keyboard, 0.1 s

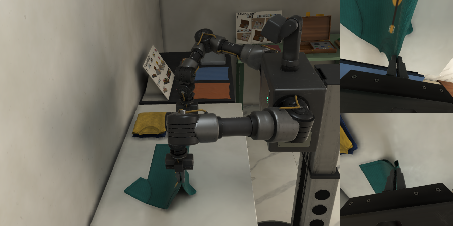R 19 965 1540, 0 100 0, 99 0 -12, 5. L -32 966 1101, 0 100 0, 99 0 -12, 5. Base. Camera 1112, -4 50 86, 100 8 0

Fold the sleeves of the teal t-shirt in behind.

R> a7 r8 w1 z2 L> a8 r7 w1 z2
